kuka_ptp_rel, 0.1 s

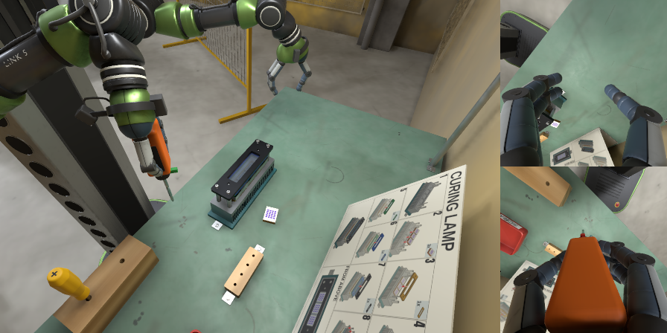R joints -27 -24 136 -42 -108 -100, 307 -180 272, 3 3 -100, -40 92 2, 36, tips 0 -26 144, 12 27 146, -12 27 146. L joints 3 -2 103 -13 -65 -159, 512 263 191, -2 -1 -100, 93 37 -2, 63, tips 0 41 145, 12 -39 146, -12 -39 146. Torso joints 839. Base. Camera 543 -471 622, -13 66 -74, 98 20 1

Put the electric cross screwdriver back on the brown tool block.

R: PTP_REL {A1 3.98, A2 -1.86, A3 0.38, A4 0.33, A5 0.12, A6 2.99}
R: GRIP(21.1)
L: GRIP(63.0)
